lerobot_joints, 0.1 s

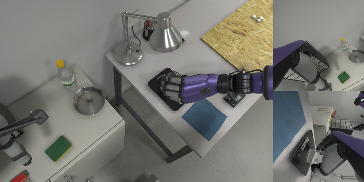R joints 32 96 -65 121 37 9 -33, 634 -560 808, 81 -8 -58, 9 100 0, 66, tips 26 33 217, 37 126 220, 7 125 219, -22 121 213, -48 124 191. L joints 89 19 -52 107 53 -117 65, 737 97 1195, 0 0 -100, -100 0 0, 168, tips 26 19 216, 37 -182 218, 7 -183 219, -22 -184 212, -49 -181 180. Torso joints 413. Camera 424 -39 1750, 28 -33 -90, -66 -75 7
{"right_j1.pos": 32.2, "right_j2.pos": 96.4, "right_j3.pos": -65.4, "right_j4.pos": 121.4, "right_j5.pos": 37.0, "right_j6.pos": 8.6, "right_j7.pos": -33.0, "right_grip.pos": 39, "right_thumb_x.pos": 25.8, "right_thumb_y.pos": 33.3, "right_thumb_z.pos": 217.3, "right_index_x.pos": 36.8, "right_index_y.pos": 125.8, "right_index_z.pos": 219.5, "right_middle_x.pos": 6.9, "right_middle_y.pos": 125.3, "right_middle_z.pos": 219.3, "right_ring_x.pos": -21.7, "right_ring_y.pos": 121.3, "right_ring_z.pos": 212.7, "right_little_x.pos": -47.7, "right_little_y.pos": 124.2, "right_little_z.pos": 191.3, "left_j1.pos": 88.6, "left_j2.pos": 19.4, "left_j3.pos": -52.1, "left_j4.pos": 107.3, "left_j5.pos": 53.3, "left_j6.pos": -116.7, "left_j7.pos": 64.9, "left_grip.pos": 100, "left_thumb_x.pos": 26.3, "left_thumb_y.pos": 18.6, "left_thumb_z.pos": 216.1, "left_index_x.pos": 36.8, "left_index_y.pos": -182.4, "left_index_z.pos": 218.3, "left_middle_x.pos": 7.0, "left_middle_y.pos": -183.0, "left_middle_z.pos": 219.2, "left_ring_x.pos": -22.4, "left_ring_y.pos": -184.4, "left_ring_z.pos": 212.3, "left_little_x.pos": -49.1, "left_little_y.pos": -180.8, "left_little_z.pos": 180.0, "t1.pos": 412.5}

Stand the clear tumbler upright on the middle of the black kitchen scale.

{"right_j1.pos": 32.3, "right_j2.pos": 96.5, "right_j3.pos": -65.6, "right_j4.pos": 121.3, "right_j5.pos": 37.2, "right_j6.pos": 8.9, "right_j7.pos": -33.3, "right_grip.pos": 30, "right_thumb_x.pos": 27.8, "right_thumb_y.pos": 61.3, "right_thumb_z.pos": 212.3, "right_index_x.pos": 35.8, "right_index_y.pos": 110.8, "right_index_z.pos": 216.5, "right_middle_x.pos": 7.8, "right_middle_y.pos": 116.3, "right_middle_z.pos": 216.3, "right_ring_x.pos": -21.3, "right_ring_y.pos": 117.3, "right_ring_z.pos": 211.8, "right_little_x.pos": -47.7, "right_little_y.pos": 124.1, "right_little_z.pos": 191.3, "left_j1.pos": 88.6, "left_j2.pos": 19.4, "left_j3.pos": -52.2, "left_j4.pos": 107.3, "left_j5.pos": 53.3, "left_j6.pos": -116.7, "left_j7.pos": 65.0, "left_grip.pos": 100, "left_thumb_x.pos": 26.3, "left_thumb_y.pos": 18.5, "left_thumb_z.pos": 216.2, "left_index_x.pos": 36.8, "left_index_y.pos": -182.4, "left_index_z.pos": 218.3, "left_middle_x.pos": 7.0, "left_middle_y.pos": -183.0, "left_middle_z.pos": 219.2, "left_ring_x.pos": -22.4, "left_ring_y.pos": -184.1, "left_ring_z.pos": 212.4, "left_little_x.pos": -49.1, "left_little_y.pos": -180.8, "left_little_z.pos": 180.0, "t1.pos": 412.6}
